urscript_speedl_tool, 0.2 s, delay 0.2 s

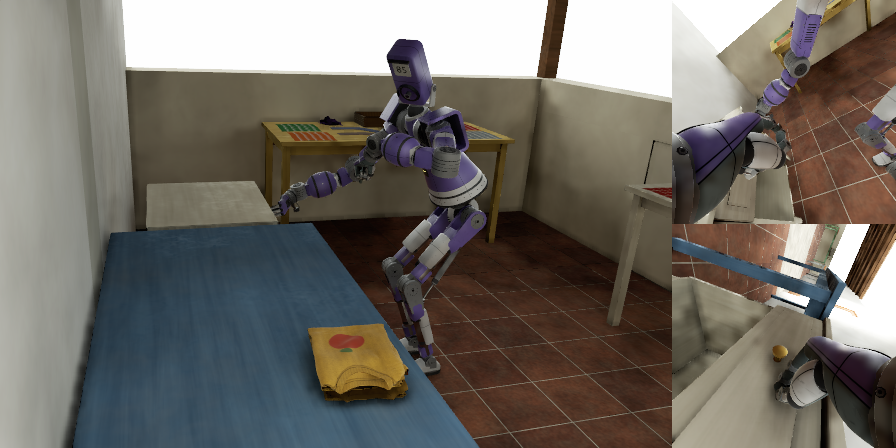R -281 851 2552, -92 30 -26, 27 1 -96, 0, tips 14 42 124, 21 51 126, 4 49 125, -12 49 120. L 144 626 2308, 0 100 -1, 44 -1 -90, 0, tips 33 -78 94, 29 -110 121, 6 -40 64, -10 -38 59. Base. Camera 1560, 1 32 95, 100 -5 0

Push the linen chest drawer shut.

speedl(in_tool([0.008, 0.000, -0.035, 0.00, 0.00, 0.00]), a=5) # right
rq_move(255) # right
set_thumb([0.000, 0.000, 0.000]) # right
set_index([0.000, 0.000, 0.000]) # right
set_middle([0.000, 0.000, 0.000]) # right
set_ring([0.000, 0.000, 0.000]) # right
speedl(in_tool([0.000, 0.000, 0.000, 0.00, 0.00, 0.00]), a=5) # left
rq_move(255) # left
set_thumb([0.000, 0.000, 0.000]) # left
set_index([0.000, 0.000, 0.000]) # left
set_middle([0.000, 0.000, 0.000]) # left
set_ring([0.000, 0.000, 0.000]) # left
set_base([0.000, 0.000, 0.00])
